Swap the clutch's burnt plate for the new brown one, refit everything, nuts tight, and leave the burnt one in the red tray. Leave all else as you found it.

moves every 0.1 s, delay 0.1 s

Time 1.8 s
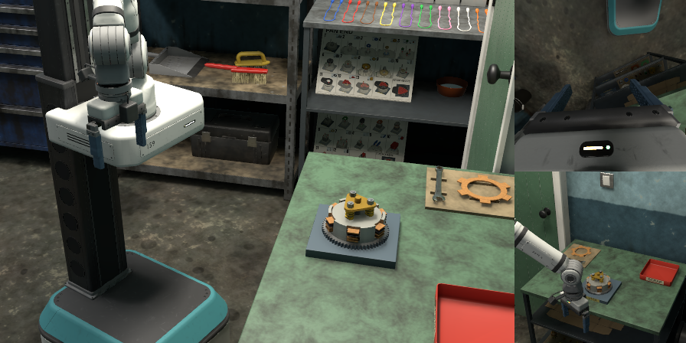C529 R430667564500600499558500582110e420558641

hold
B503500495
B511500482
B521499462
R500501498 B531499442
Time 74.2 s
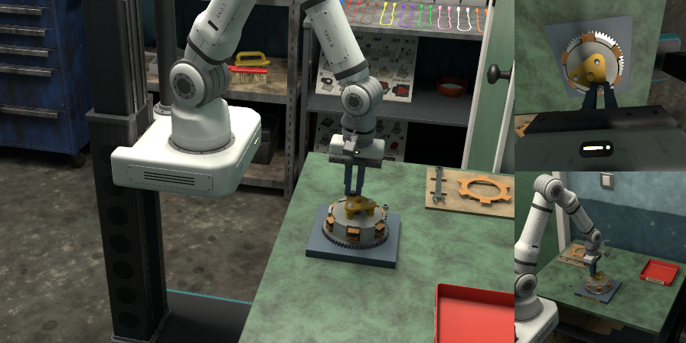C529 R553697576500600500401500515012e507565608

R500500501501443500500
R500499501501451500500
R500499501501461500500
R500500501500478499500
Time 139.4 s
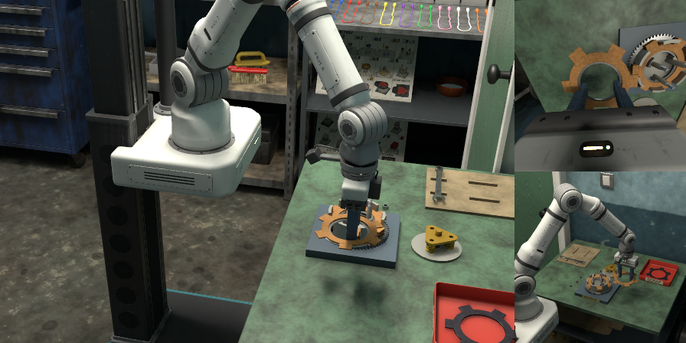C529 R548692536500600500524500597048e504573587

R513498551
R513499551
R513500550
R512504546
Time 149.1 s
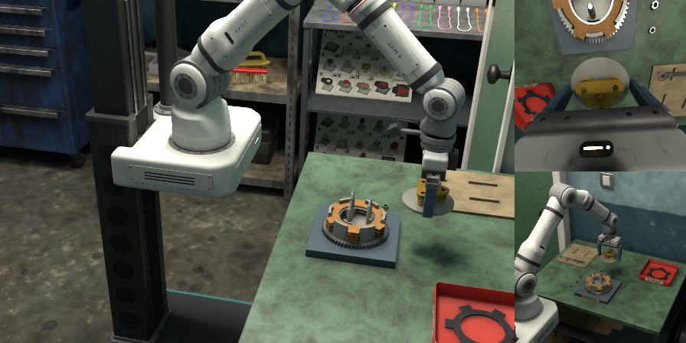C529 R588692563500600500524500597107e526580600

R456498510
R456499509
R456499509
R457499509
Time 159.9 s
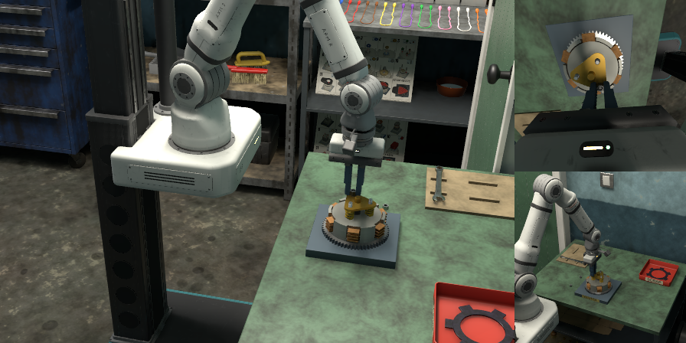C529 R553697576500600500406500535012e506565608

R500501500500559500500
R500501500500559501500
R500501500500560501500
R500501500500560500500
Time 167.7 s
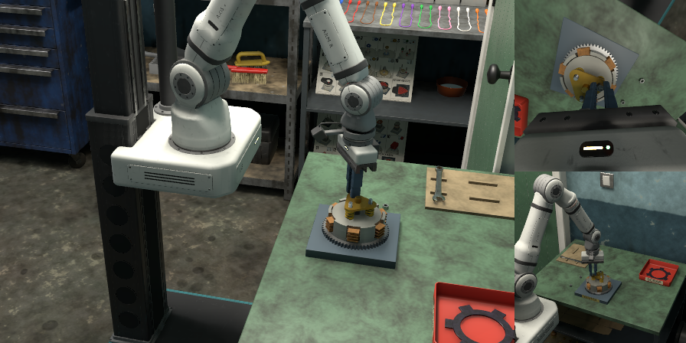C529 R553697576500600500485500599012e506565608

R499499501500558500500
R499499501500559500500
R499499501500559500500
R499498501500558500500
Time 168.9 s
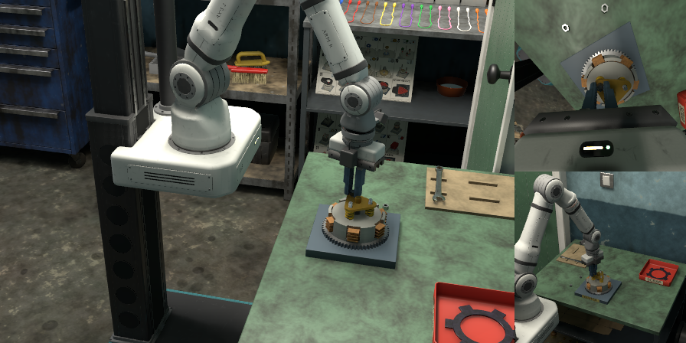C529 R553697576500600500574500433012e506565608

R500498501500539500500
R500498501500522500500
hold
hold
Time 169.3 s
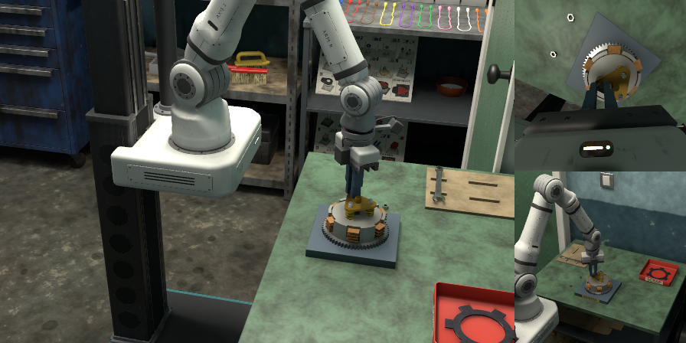C529 R553697576500600500536500407012e506565608

R500498501500500500500
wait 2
R500498501500499500510
R500498501500499500504
hold
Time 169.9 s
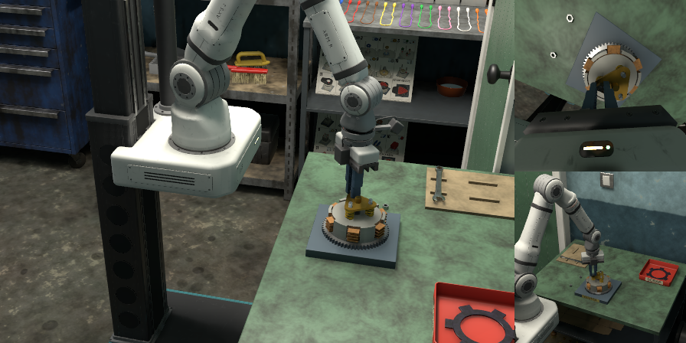C529 R553697576500600500536500407015e506565608

hold
R500500499500498500500
R500496500500489500500
R499491500500477500500
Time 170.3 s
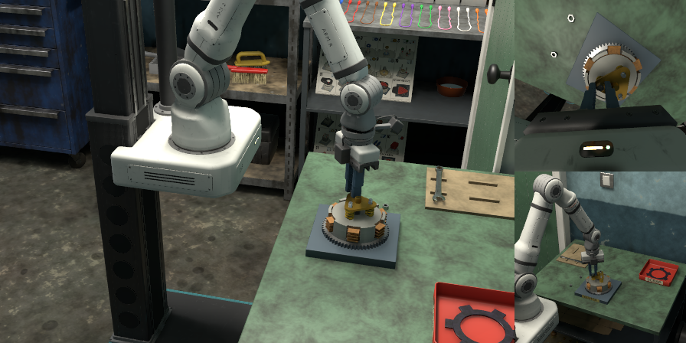C529 R553697576500600500538500408016e506565608

R499491500500462500500
R500495500500450500500
R501498500500444500500
R500499500500443500500
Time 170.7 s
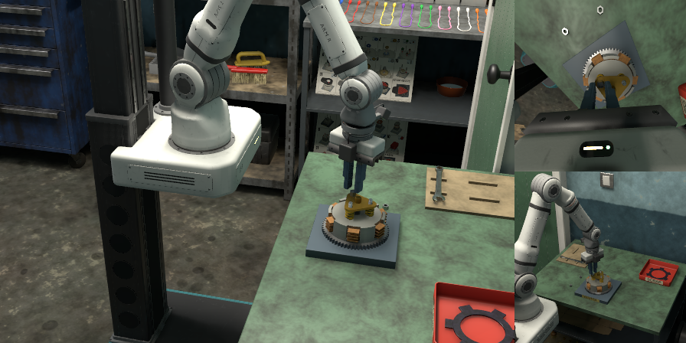C529 R553694577501600500582499443016e504564609

R499500500500443500500
R500500500500443500500
R500500500500443500500
R500500500500443500500
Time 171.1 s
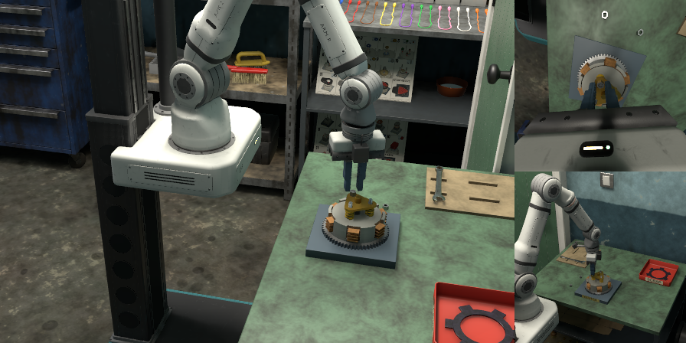C529 R553694577501600500598499520016e504564609

R500500500500443500500
R500500500500442501500
R500500500500442501500
R500500500500443500500
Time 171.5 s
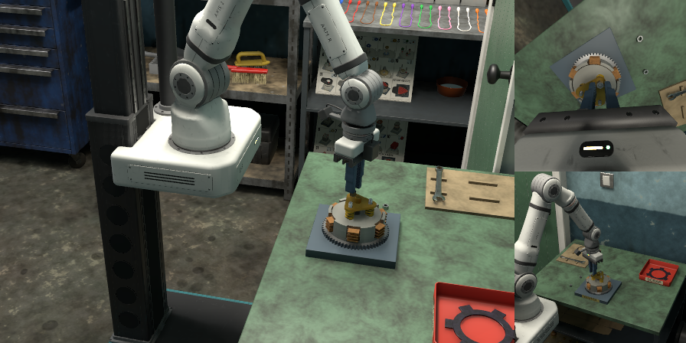C529 R553694577500600500553500585016e504564609

R500500500501443500500
R500500500500443500500
R500500500500442500500
R499500500500442500500
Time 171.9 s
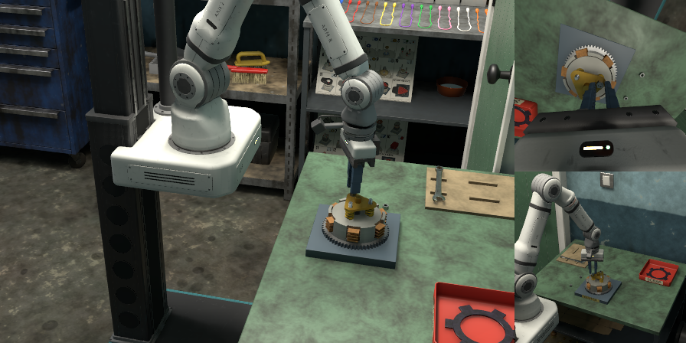C529 R553694577500600500476500597016e505564609

R500500500501443500500
R500500500500444500500
R500500500500446500500
R500501500500451500500
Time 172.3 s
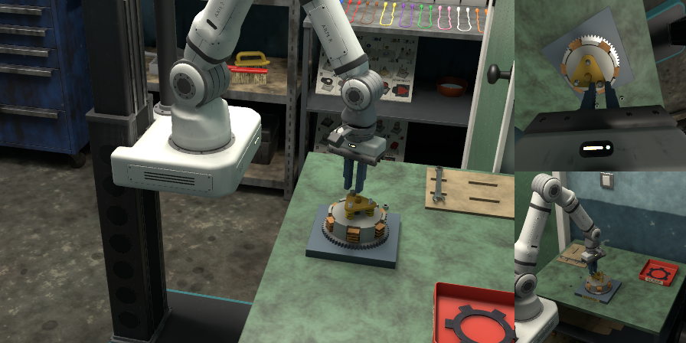C529 R553694577500600500413500550016e505564609

R500505500500469500500
R500509500
R499508500
hold
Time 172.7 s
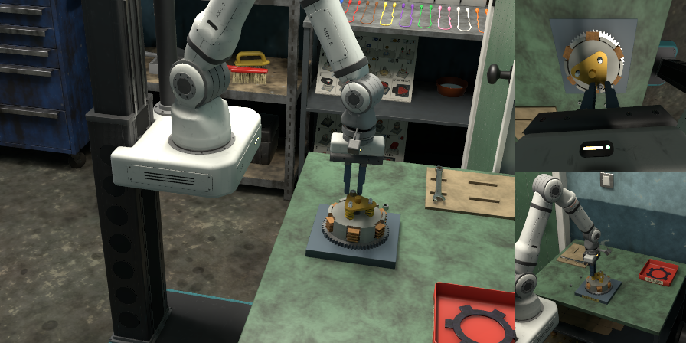C529 R553697577500600500401500515016e506565608

R500500500
hold
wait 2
R500499500500500500484
hold
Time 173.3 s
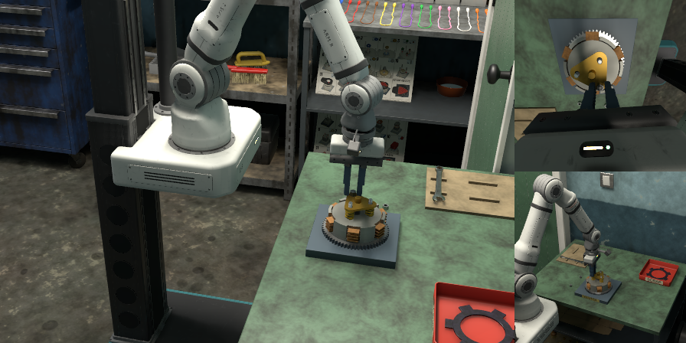C529 R553697577500600499401500516016e506565608

hold
hold
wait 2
R500500500500513500500
R500500500500528500500
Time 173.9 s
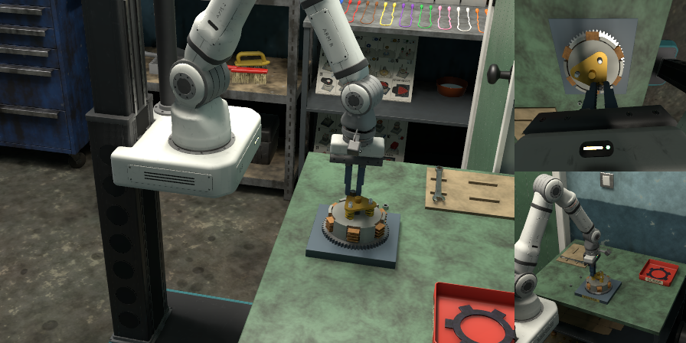C529 R553697577500600500401500516012e506565608

R499500500500543500500
R499500500500552500500
R499500500500557500500
R499500500500559500500
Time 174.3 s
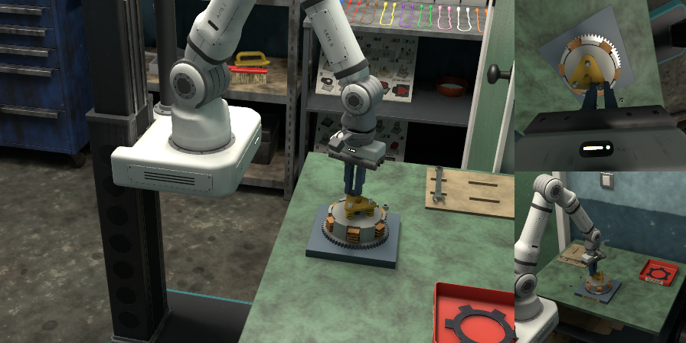C529 R553697577500600500423500564012e506565608

R499500500500559500500
R499500500500558500500
R499500500500558500500
R499500500500558500500
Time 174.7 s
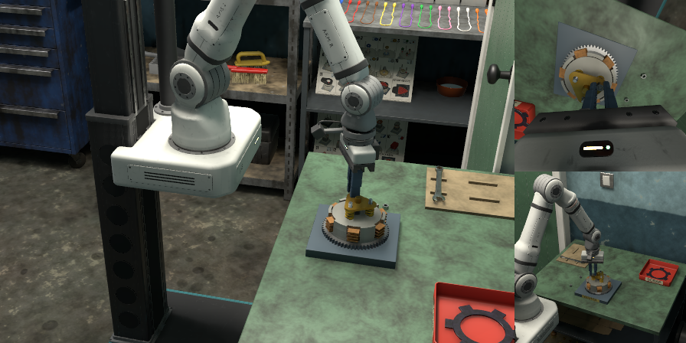C529 R553697576500600500495500600012e506565608

R499500501500558500500
R499500501500558501500
R499500501500558501500
R499500501500558501500
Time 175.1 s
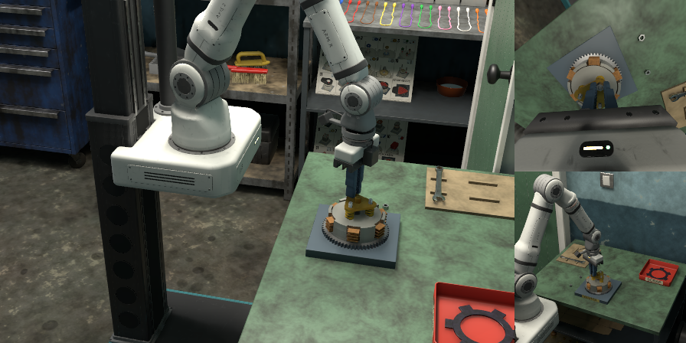C529 R553697576500600500570500572012e506565608

R499500501500559500500
R499500501500559500500
R499500501500558500500
R500500501500558500500
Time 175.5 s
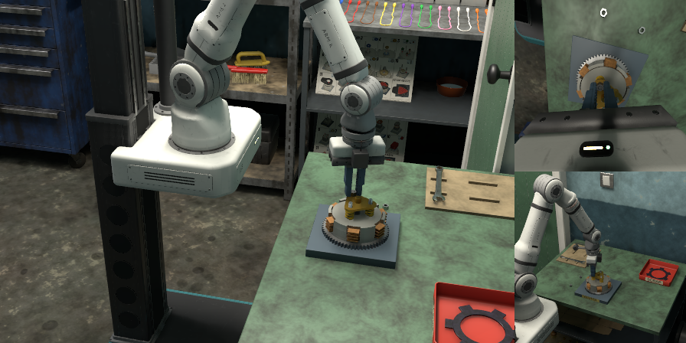C529 R553697576500600500600500497012e506565608

R500500501500558500500
R500500501500557501500
R500500501500549501500
R500500501500538500500
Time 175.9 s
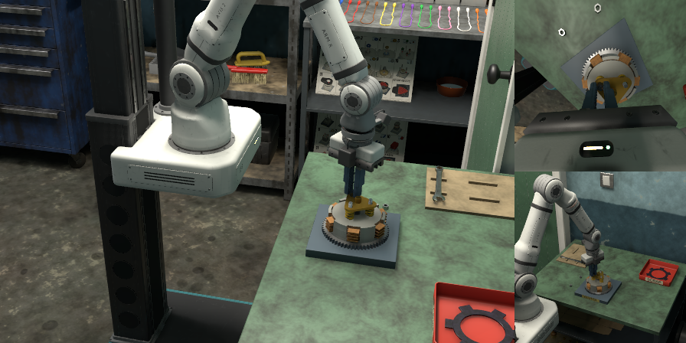C529 R553697576500600500567500426012e506565608

R500500501500522500500
R500500501500509500500
hold
hold
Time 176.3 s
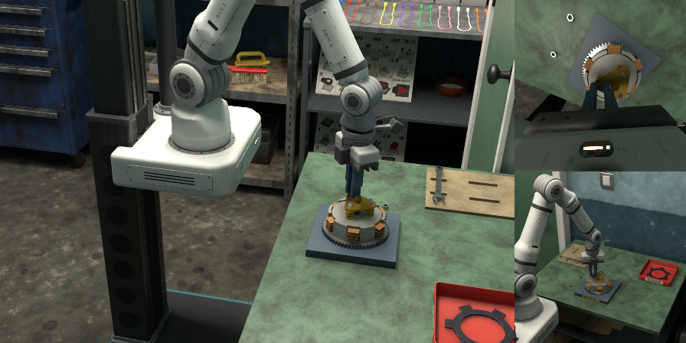C529 R553697576500600500536500407012e506565608

R500500501500499500510
R500500501500499500504
hold
hold
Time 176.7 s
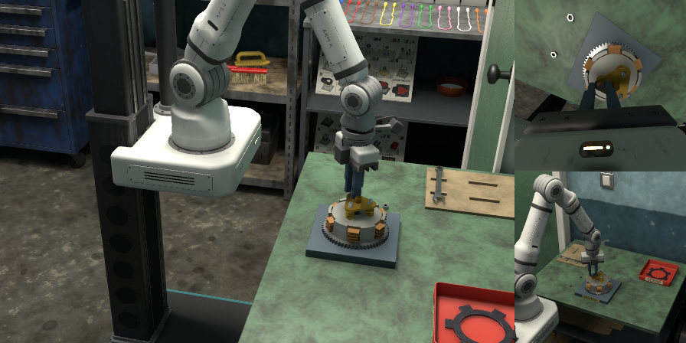C529 R553697577500600500536500407018e506565608

R500499500500498500500
R500495500500489500500
R500491500500477500500
R500491500500462500500
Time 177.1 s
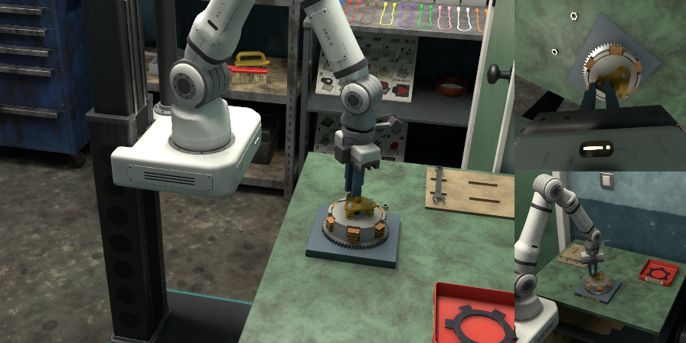C529 R553696577500600500545500411016e506565608

R500494500500451500500
R500498499500445500500
R500499499501443500500
R500500500501442500500
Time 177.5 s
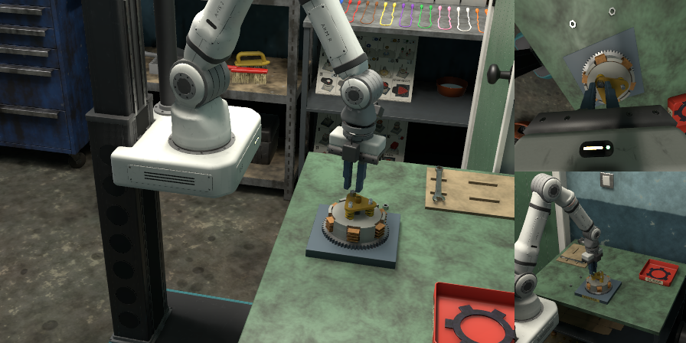C529 R553694577500600500592500460016e504564609

R500500500500442500500
R500500501500442500500
R500500500500443500500
R500500500501443500500
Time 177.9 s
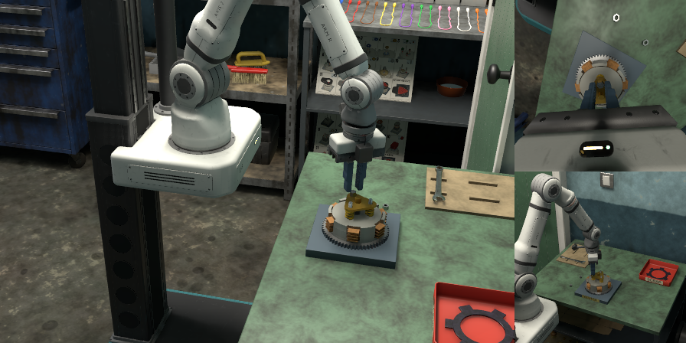C529 R553694577500600500592500540016e504564609

R500500500500442500500
R500500500500442500500
R500500500500442500500
R500500500501442500500
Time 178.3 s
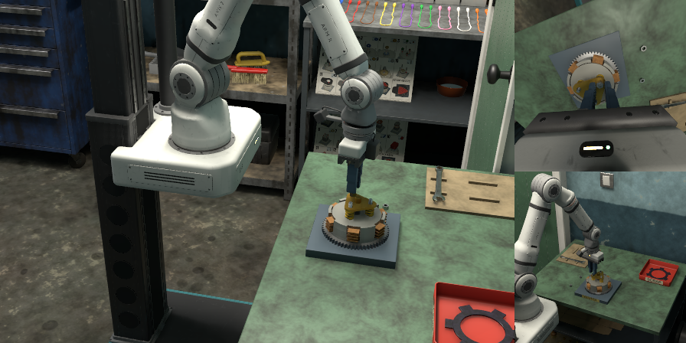C529 R553694577500600500534500594016e504564609

R500500500501442500500
R500500500500442500500
R500500500500442499500
R499500500500442499500
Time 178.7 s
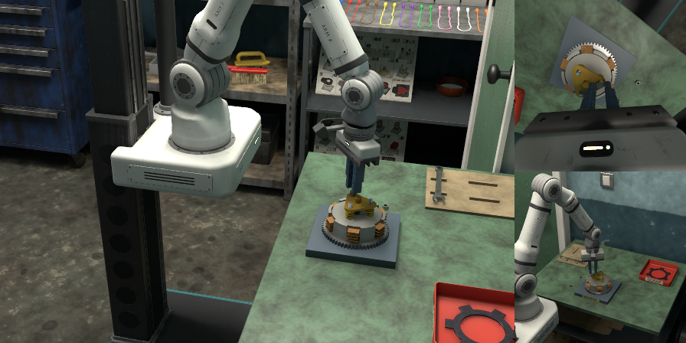C529 R553694577500600500455500589016e505564609

R499500500500443500500
R500500500500447500500
R501502500500454500500
R500506500500471500500
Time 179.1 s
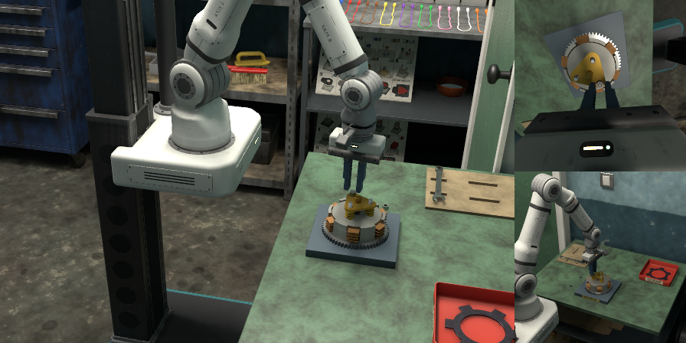C529 R553694577500600500405500532016e504564609

R500509500500488500500
R500508500
hold
hold
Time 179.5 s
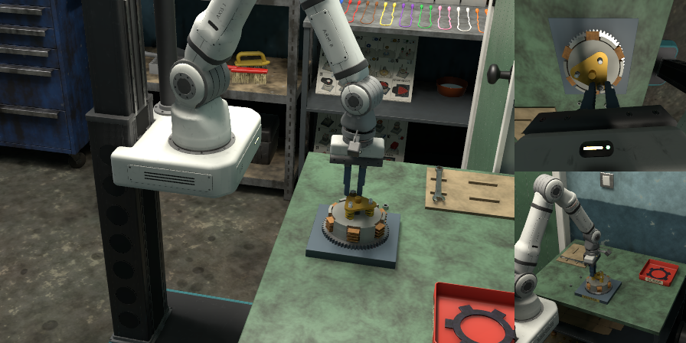C529 R553697577500600500401500515016e506565608

hold
R500499500500500500484
hold
hold
hold
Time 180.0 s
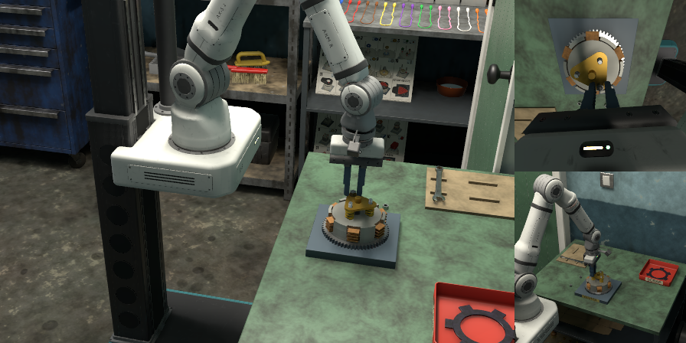C529 R553697577500600500401500515013e506565608

hold
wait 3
R499500500500515500500
R499500500500531500500
R499500500500546500500
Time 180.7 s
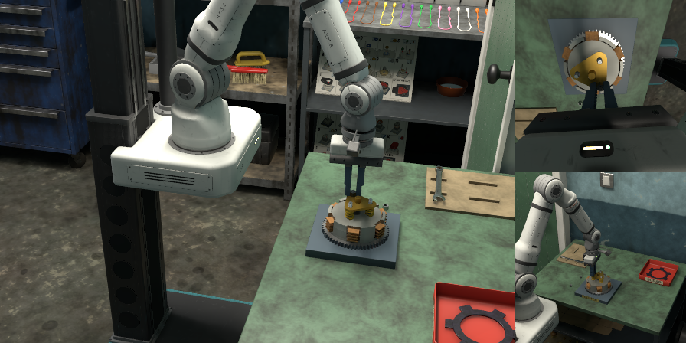C529 R553697577500600500402500522012e506565608

R499500500500554500500
R499500500500559500500
R499500500500561500500
R499500500500561501500
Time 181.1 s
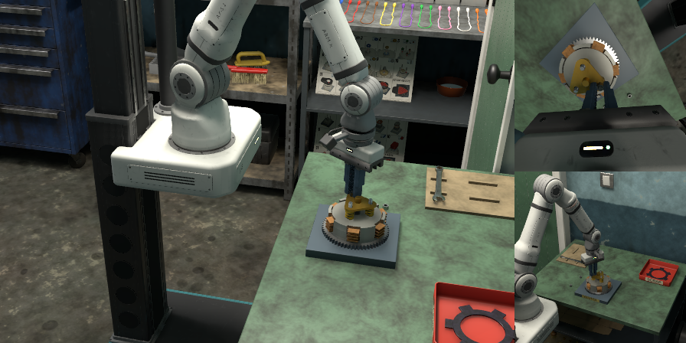C529 R553697576501600500441500580012e506565608

R499500500500561501500
R499500500500561501500
R499500500500560500500
R499500501500560501500
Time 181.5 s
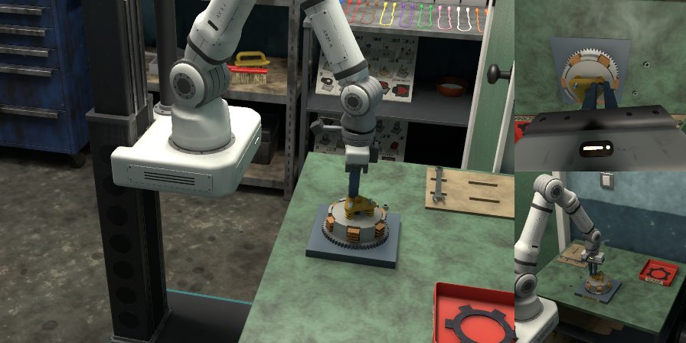C529 R553697576500600500522500597012e506565608

R499500501500560501500
R499500501500561501500
R499500501500561500500
R499500501500561500500
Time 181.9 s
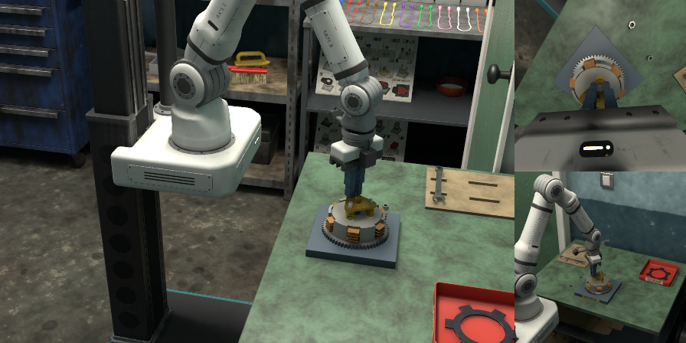C529 R553697576500600500588500548012e506565608

R499500501500560500500
R499500501500560501500
R500500501500561501500
R500500501500561500500
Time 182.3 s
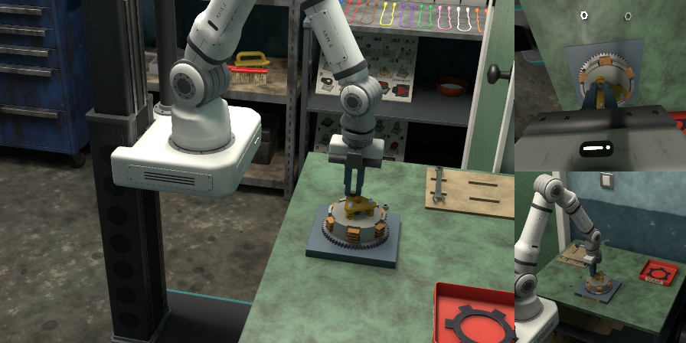C529 R553697576500600500594500465012e506565608

R500500501500561500500
R500500501500561500500
R500500501500559500500
R500500501500552500500
